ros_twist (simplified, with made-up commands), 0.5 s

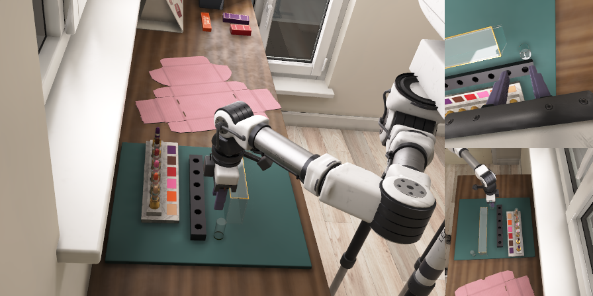R 653 62 925, 2 1 -100, -1 100 1, 36. Base. Camera 803 848 1723, -14 -76 -63, -99 7 13

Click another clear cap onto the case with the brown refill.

twist: {linear: {x: -0.022, y: 0.031, z: -0.050}, angular: {x: 0.00, y: 0.00, z: 0.00}}
gripper: {position: 0.036}
cmd_vel: {linear: {x: 0.000, y: 0.000}, angular: {z: 0.000}}
